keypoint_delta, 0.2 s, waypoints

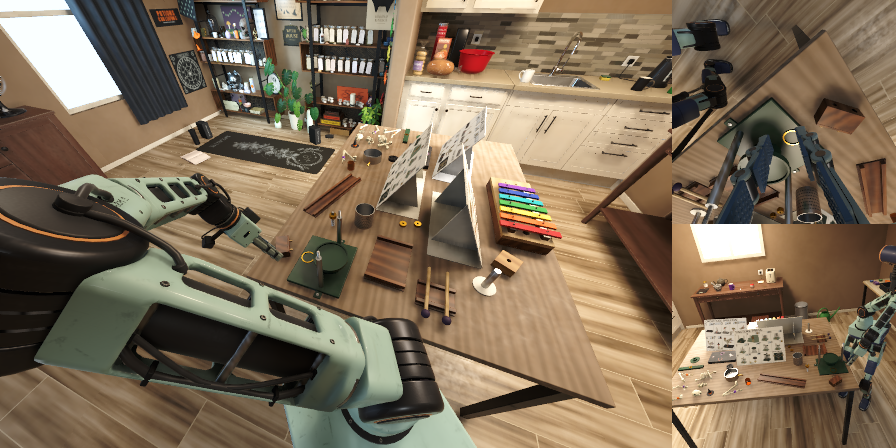R -195 548 423, 35 92 18, -68 12 72, 34. Base. Camera 1493, 0 71 70, 100 0 0

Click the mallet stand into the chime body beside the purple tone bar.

R488503511529493468483502532 B500500500
